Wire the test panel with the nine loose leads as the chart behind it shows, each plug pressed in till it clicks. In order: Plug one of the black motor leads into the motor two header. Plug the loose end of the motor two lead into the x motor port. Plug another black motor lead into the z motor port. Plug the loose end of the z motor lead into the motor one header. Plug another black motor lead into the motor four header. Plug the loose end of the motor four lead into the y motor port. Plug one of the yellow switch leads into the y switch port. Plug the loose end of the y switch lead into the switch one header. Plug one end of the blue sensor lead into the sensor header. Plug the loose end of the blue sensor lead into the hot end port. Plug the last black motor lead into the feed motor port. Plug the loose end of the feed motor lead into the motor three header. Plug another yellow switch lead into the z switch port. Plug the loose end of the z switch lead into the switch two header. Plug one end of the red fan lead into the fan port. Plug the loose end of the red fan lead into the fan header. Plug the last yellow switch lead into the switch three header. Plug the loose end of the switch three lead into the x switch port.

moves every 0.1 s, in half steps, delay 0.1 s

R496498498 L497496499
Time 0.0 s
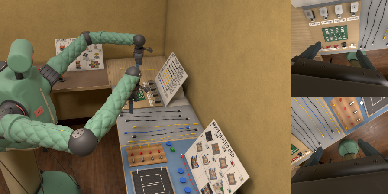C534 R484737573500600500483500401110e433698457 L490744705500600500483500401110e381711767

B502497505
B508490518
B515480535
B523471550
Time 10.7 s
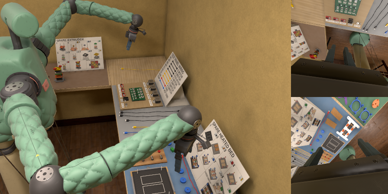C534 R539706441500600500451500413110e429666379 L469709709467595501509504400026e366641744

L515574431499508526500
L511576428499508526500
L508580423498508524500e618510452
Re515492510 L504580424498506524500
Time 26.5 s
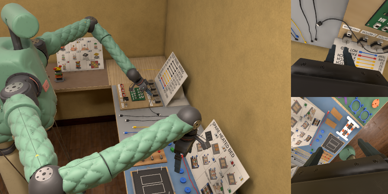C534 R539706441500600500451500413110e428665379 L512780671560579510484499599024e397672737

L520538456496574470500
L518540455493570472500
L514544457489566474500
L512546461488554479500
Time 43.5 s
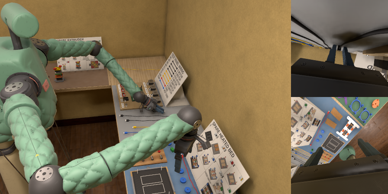C534 R539706441500600500451500413110e428665379 L536809657582557494508500600021e403714726

hold
hold
hold
L494474506
L489446516500496504500
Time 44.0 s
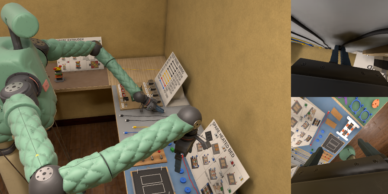C534 R539706441500600500451500413110e428665379 L536809657582557494508500600008e403713726

L482418532499484514500
L470406541499470526500
L462406550498460536500
L457414558495452542500
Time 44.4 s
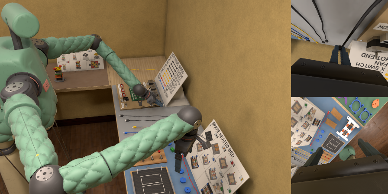C534 R539706441500600500451500413110e428665379 L533795662577564502497501600008e402700731

L456428563490448546500
L455444566487448545500
L455454570481448543500
L454460571477446544500
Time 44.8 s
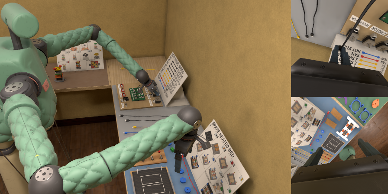C534 R539706440500600500451500413110e428665379 L524780674550584520462501593008e402684733

L454468571473444541500
L455474573469444539500
L457478574466446534500
L457480576463446528500e478504510
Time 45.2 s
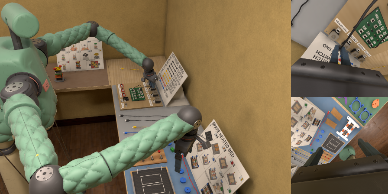C534 R539706441500600500451500413110e428665379 L515774689516598515430501571008e398679736

L456486575461448525500e477504511
L453486578459448522500
L452492579457448518500
L453498581457450514500
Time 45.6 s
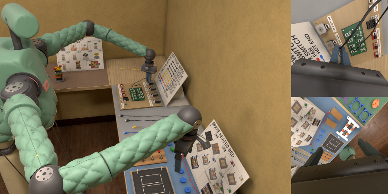C534 R539706441500600500451500413110e428665379 L506771705496599489408501539008e389680740

L452514584457450509500
L453528581461454504500e456528512
L458554575462456502500e462534506
L465574562466460497500e478544502
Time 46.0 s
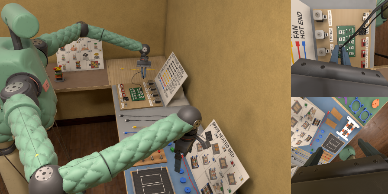C534 R539706441500600500451500413110e428665379 L497774721498591459400500504008e376684744

L476584542477474497500e503548494
L486580527487486498500
L493568511
L497552502500498500500
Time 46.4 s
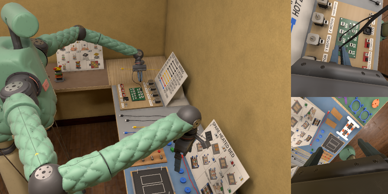C534 R539706441500600500451500413110e428665379 L492790732510582443401500483008e372692744

L499524498
hold
hold
hold
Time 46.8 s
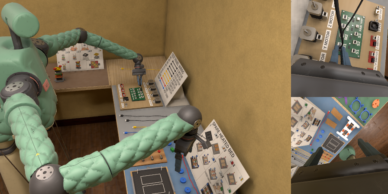C534 R539706441500600500451500413110e428665379 L491798732510581443402500482008e373696744

hold
hold
L501498497
hold
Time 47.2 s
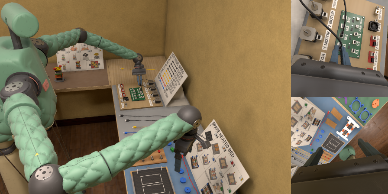C534 R539706441500600500451500413110e428665379 L491798732510582443402500482008e373696743

hold
hold
hold
L499496498
